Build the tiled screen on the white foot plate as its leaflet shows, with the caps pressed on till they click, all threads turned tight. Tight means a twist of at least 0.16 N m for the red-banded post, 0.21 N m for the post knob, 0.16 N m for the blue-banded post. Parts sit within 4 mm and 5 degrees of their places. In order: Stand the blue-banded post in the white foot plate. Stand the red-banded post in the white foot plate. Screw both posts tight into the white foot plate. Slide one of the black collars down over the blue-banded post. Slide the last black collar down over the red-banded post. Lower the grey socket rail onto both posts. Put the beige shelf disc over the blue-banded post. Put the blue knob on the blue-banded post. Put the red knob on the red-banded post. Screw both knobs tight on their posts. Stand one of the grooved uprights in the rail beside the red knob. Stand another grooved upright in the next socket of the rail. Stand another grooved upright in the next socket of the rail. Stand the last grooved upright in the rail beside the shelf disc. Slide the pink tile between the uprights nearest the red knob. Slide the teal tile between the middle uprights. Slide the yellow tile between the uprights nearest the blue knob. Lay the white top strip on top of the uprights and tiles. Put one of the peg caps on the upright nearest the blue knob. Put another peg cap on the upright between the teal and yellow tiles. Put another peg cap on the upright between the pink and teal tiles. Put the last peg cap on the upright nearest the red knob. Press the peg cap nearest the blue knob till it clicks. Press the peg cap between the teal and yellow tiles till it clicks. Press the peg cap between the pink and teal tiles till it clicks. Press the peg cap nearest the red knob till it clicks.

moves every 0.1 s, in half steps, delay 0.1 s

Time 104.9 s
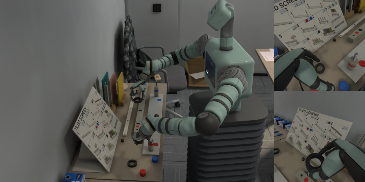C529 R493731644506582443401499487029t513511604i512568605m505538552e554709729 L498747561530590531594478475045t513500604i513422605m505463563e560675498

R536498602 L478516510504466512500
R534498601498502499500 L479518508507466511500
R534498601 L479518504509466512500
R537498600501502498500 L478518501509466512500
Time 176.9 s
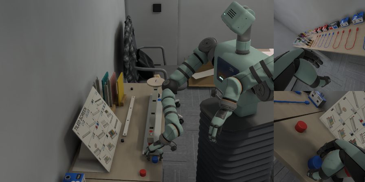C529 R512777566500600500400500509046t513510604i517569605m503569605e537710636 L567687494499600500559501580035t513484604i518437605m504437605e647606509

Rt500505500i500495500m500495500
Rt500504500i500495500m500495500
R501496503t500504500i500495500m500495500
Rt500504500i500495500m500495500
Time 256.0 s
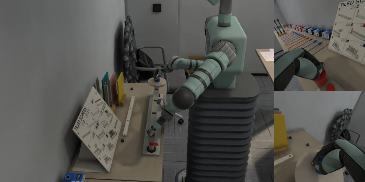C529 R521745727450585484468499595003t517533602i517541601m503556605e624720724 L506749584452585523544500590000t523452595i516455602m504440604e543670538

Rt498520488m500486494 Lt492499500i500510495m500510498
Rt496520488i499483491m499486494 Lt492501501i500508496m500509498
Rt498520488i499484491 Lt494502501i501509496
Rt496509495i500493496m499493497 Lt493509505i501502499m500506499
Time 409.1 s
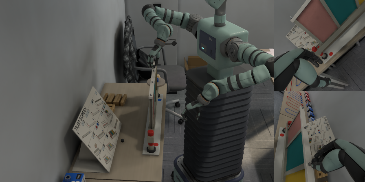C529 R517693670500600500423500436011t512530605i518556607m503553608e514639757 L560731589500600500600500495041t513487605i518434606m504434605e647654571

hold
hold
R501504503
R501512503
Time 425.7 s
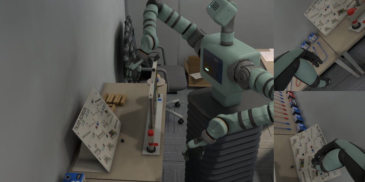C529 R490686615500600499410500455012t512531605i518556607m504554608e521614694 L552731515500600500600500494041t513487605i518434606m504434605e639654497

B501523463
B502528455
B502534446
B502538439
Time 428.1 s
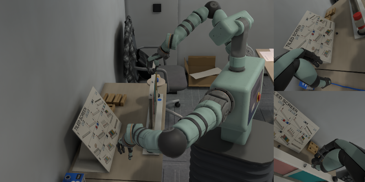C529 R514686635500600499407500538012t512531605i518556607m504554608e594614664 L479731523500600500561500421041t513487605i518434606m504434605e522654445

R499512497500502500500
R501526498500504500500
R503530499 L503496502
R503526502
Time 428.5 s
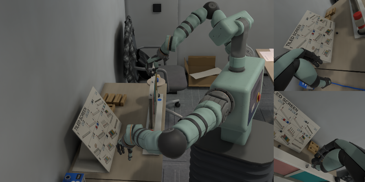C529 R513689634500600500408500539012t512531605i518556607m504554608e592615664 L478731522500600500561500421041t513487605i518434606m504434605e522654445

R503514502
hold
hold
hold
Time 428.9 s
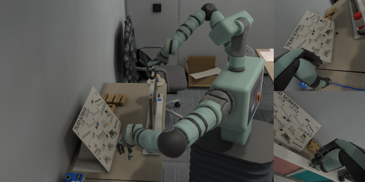C529 R513693634500600500408500539012t512531605i518556607m504554608e590617665 L478731523500600500561500421041t513487605i518434606m504434605e522654445

R505504503
R507510504
R507512504
R505512503
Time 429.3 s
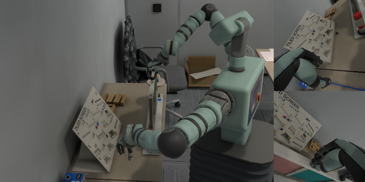C529 R514694634500600500408500539012t512531605i518556607m504554608e590617665 L478731522500600500561500421041t513487605i518434606m504434605e522654445

R503512502
R503512499
R503506499
hold
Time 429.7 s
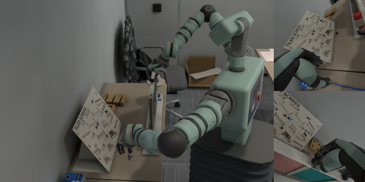C529 R514698635500600500408500539012t512531605i518556607m504554608e589619666 L478731523500600500561500421041t513487605i518434606m504434605e522654445

hold
hold
hold
R503498502
hold
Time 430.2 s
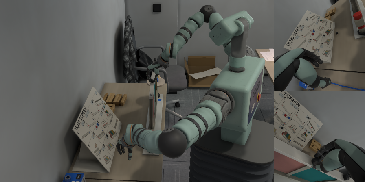C529 R514698635500600500408500539012t512531605i518556607m504554608e589619666 L478731522500600500561500421041t513487605i518434606m504434605e522654445

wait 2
Li500499500
Lt500505501i500493501m500497501
Lt500514501i501485501m500489502
Lt500520499i501483500m501481501
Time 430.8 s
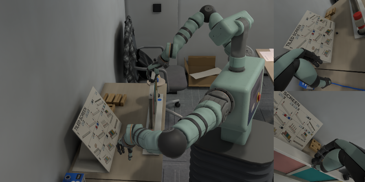C529 R514698635500600500408500539012t512531605i518556607m504554608e589619666 L478731522500600500561500421043t513488605i518432606m504433605e522654445

Lt500518497i502484497m502481499
Lm502487498
hold
hold
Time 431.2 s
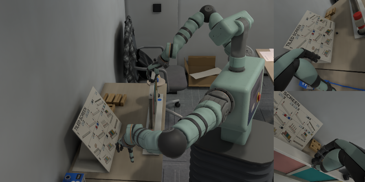C529 R514698635500600500408500539012t512531605i518556607m504554608e589619666 L478731522500600500561500421081t512509604i520414605m505413606e522654445

Lm500499500
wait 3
Rt499500499i500498499m500497499 Lt500491502i500502500m500504500
Rt499500500i500499500m500499500 Lt500485502i500508500m500510500
Rt500499500i500501500m500501500 Lt500484501i500509500m500512500
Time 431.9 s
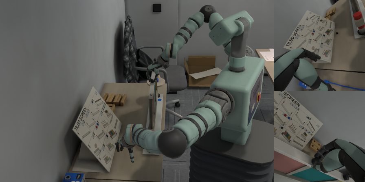C529 R514698635500600500408500539013t512529605i518555607m504554608e589619666 L478731522500600500561500421080t512507604i520417606m506413605e522654445

Ri500502500m500502500 Lt500488500m500512500
Rt500499500i499503500m500503500 Lt500490500i500507499m500512500
Rt500498500i499503500m500503500 Lt500488500i500509499m500512500
Rt500493500i500505500m500505499 Lt500493500i500510500m500512500
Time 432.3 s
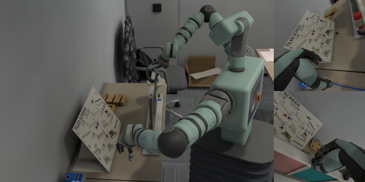C529 R514698635500600500408500539016t512528605i518558607m504556608e589619666 L478731522500600500561500421050t512491605i520427606m506428605e522654445

Rt501488500i501508499m501508498 Li500510500m500505500
R504496500i502505499m501506498 Lt500497500i500505500m500505500
Ri502501499m501503499 Li500504500m500503500
Rt500497499
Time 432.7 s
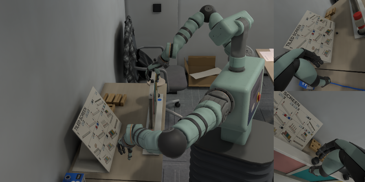C529 R514698635500600500408500539034t513518605i519564606m504563606e589619666 L478731522500600500561500421034t512484605i520437605m506437605e522654445

Rm501500500 Lt500500499i500501500m500501500
R503492502 L502500508500502500500t500499500
R503470502 L500508531500504500500i500501500
R497452505 L496518552500508500500t500499500m500501500
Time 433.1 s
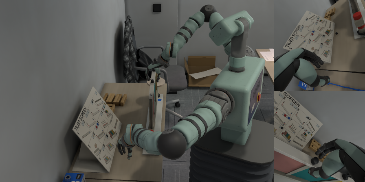C529 R514697635500600500408500539035t513516604i520563606m505563606e589619666 L478732524500600500560500420032t513483604i520439605m506439605e522655445

R482450522 L493528573500512500500
R472454546 L491534591502514501500
R474464569 L490536600501516503500
R492476585 L492536601499516502500
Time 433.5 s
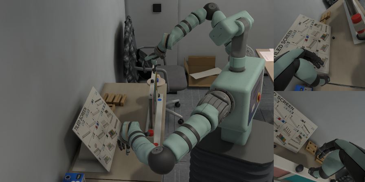C529 R509686642500600500408500539035t513516604i520563606m505563606e593617666 L476739541501600500552500415030t513482604i520440605m506440605e514677452

R534484587502500501500 L493536599499516502500
R568494577e581510533 L494536597502516501500
R584504566 L495536596502516501500
R586516555 L493536595501514503500
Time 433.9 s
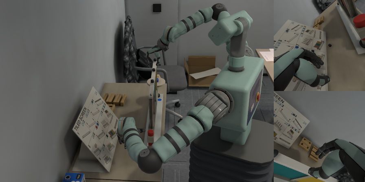C529 R517685660500600500408500539035t513516604i520563606m505563606e605620673 L474748564501600500541499409030t513482604i520440605m506440605e505694470

R584534547 L491536595501514503500
R580552538 L488538596502516501500
R575562530 L486540595502516501500
R572568524 L487538593502514501500
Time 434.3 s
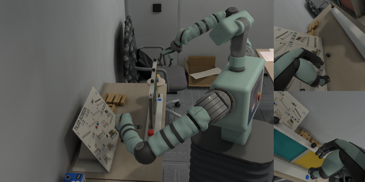C529 R536694670499600500408499539035t513516604i520563606m505563606e625627678 L471757586501600500529500404030t513482604i520440605m506440605e501703492

R571572518 L488536591502514501500
R568574511 L489534583501512503500
R566578510 L492526563501510503500
R565576512 L494516541502506501500
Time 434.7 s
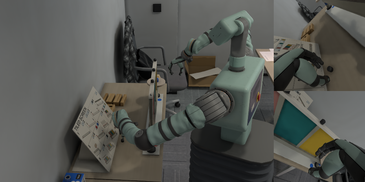C529 R551711674500600500408499539035t513516604i520563606m505563606e638636680 L469766605501600499519499402030t513482604i520440605m506440605e501706515

R565574509 L497506517
R559566508
R545550504 L499498494502500501500
R531534503
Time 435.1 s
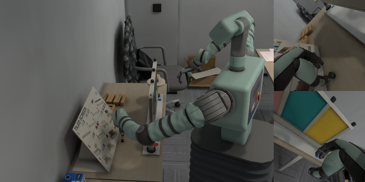C529 R565727677500600500408500539035t513516604i520563606m505563606e646641679 L469767610500600500517500401030t513482604i520440605m506440605e502706523

R515514502
R503502499
hold
hold
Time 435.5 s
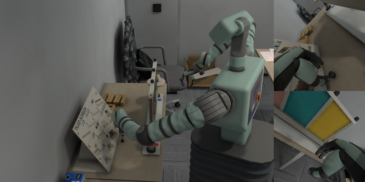C529 R567731678500600500408500539035t513516604i520563606m505563606e647643679 L468767609500600500517500401030t513482604i520440605m506440605e502706523

hold
hold
R499494494 L500496496
hold
L499496497
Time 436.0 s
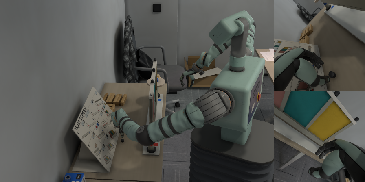C529 R567731677500600500408500539035t513516604i520563606m505563606e647643679 L468767609500600500517500401030t513482604i520440605m506440605e502706523

hold
hold
hold
L504520498
L504542498
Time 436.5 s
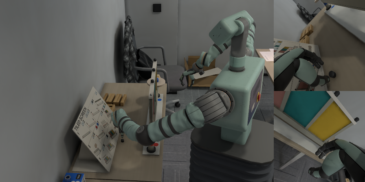C529 R567731677500600500408500539035t513516604i520563606m505563606e647643679 L468767609500600500517500401030t513482604i520440605m506440605e502706523

L502542497
L501534498
L501518498
hold
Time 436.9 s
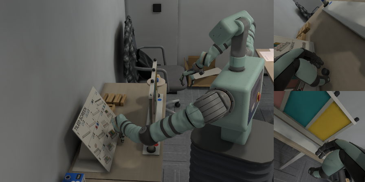C529 R567731677500600500408500539035t513516604i520563606m505563606e647643679 L468776609500600500517500401030t513482604i520440605m506440605e506709527

L502498497
hold
Lt501494500i498503500m498503500
Lt500495501i499503501m498503501
hold
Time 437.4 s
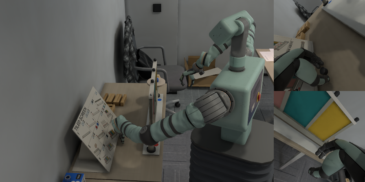C529 R567731677500600500408500539035t513516604i520563606m505563606e647643679 L468777609500600500517500401026t513480604i519441606m504441605e506709527

Lt500495500i500503500m499503500
Lt501493499i500503500m499503500
Lt501493499i500503500
Lt501495499i500503500m500503500
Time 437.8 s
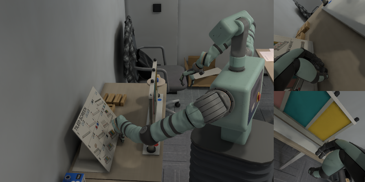C529 R567731677500600500408500539035t513516604i520563606m505563606e647643679 L468777609500600500517500401016t513473605i519444606m503444606e506709527

Lt500496500
Lt500494499m500503500
Li499503500m500503500
Lt500492498
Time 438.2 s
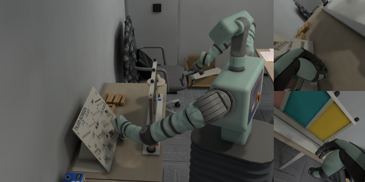C529 R567731677500600500408500539035t513516604i520563606m505563606e647643679 L468777609500600500517500401013t514471605i519445606m503446606e506709527

Lt500491498
Lt499491497m501503500
L502494497
L502472497
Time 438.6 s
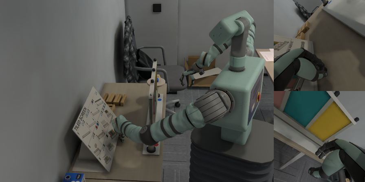C529 R567731677500600500408500539035t513516604i520563606m505563606e647643679 L468777609500600500517500401011t513469605i518444607m503446607e506709527

L501448498
L505422496500498500500
L510402495
L516392493500496500500
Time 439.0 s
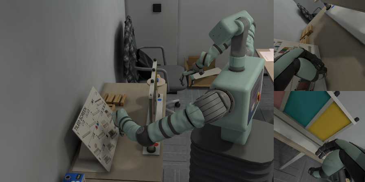C529 R567731677500600500408500539035t513516604i520563606m505563606e647643679 L469764609500600500518500402011t512469604i518444607m503446608e502706522

L521390492501494498500
L524390491501494498500
L523390493500494500500
L523390493498492499500
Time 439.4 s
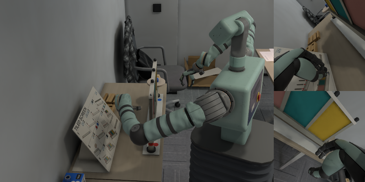C529 R567731677500600500408500539035t513516604i520563606m505563606e647643679 L474741608499600500522501402011t512469604i518444607m503446608e496698514

L523390493499494497500
L523390493501494498500
L523390493501494498500
L527390491500492500500
